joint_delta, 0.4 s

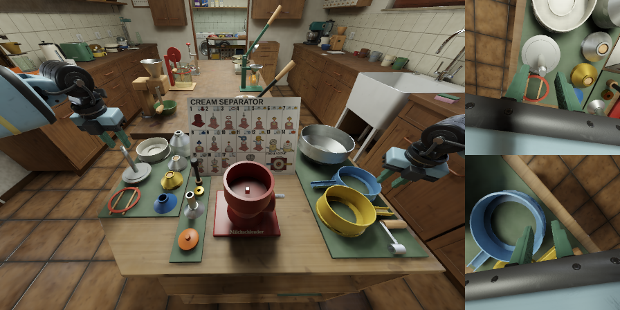R joints 127 73 -102 94 -96 79 52, 522 -503 890, 15 -10 -98, -50 -86 1, 28. L joints 130 50 -95 78 -87 88 28, 614 373 974, 13 0 -99, 1 -100 0, 40. Torso joints 379. Base. Head 0 42. Camera 208 0 1288, 74 0 -67, 0 -100 0

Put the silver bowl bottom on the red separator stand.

L460508494515482457508500
